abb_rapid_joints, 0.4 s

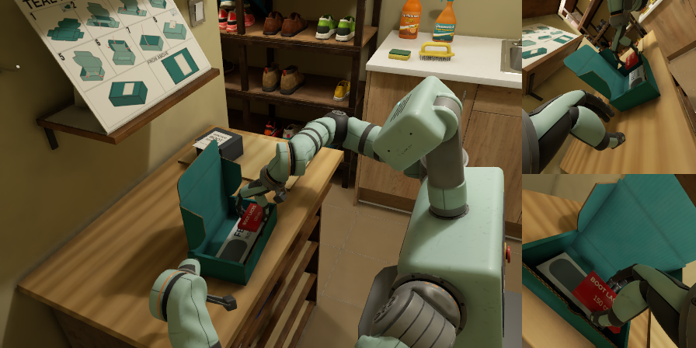R joints 99 42 -60 113 100 -120 121, 517 -11 94, -1 -1 -100, 99 10 -1, 45, tips 13 10 104, 18 67 105, 3 68 105. L joints 42 57 10 115 120 -102 19, 507 257 111, 15 -21 -97, -57 78 -26, 30, tips 13 -18 104, 17 -61 105, 4 -61 105. Torso joints 145. Base. Camera 118 688 767, 39 -73 -56, -90 -44 -4
T_ROB_R: MoveAbsJ [99.1,41.8,-59.8,112.5,100.1,-120.0,121.3], vmax, fine, tool0;
T_ROB_R: g_MoveTo 44.5;
T_ROB_R: Set_thumb [12.8,10.5,104.5];
T_ROB_R: Set_index [17.8,67.3,105.4];
T_ROB_R: Set_middle [3.0,67.9,104.9];
T_ROB_L: MoveAbsJ [42.0,57.3,10.5,114.8,120.5,-101.9,18.6], vmax, fine, tool0;
T_ROB_L: g_MoveTo 29.9;
T_ROB_L: Set_thumb [12.9,-18.3,104.2];
T_ROB_L: Set_index [17.3,-60.9,104.8];
T_ROB_L: Set_middle [3.5,-60.7,104.9];
Set_torso [145.5];
Set_base [0.0,0.0,0.0];

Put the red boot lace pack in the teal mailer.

T_ROB_R: MoveAbsJ [100.9,28.3,-60.7,97.3,93.1,-118.1,117.4], vmax, fine, tool0;
T_ROB_R: g_MoveTo 30.0;
T_ROB_R: Set_thumb [13.6,24.3,102.5];
T_ROB_R: Set_index [17.5,57.6,104.3];
T_ROB_R: Set_middle [3.1,63.4,104.0];
T_ROB_L: MoveAbsJ [42.0,57.4,10.5,114.9,120.5,-101.9,18.7], vmax, fine, tool0;
T_ROB_L: g_MoveTo 29.8;
T_ROB_L: Set_thumb [13.1,-18.5,104.3];
T_ROB_L: Set_index [17.3,-61.0,104.8];
T_ROB_L: Set_middle [3.5,-59.9,105.3];
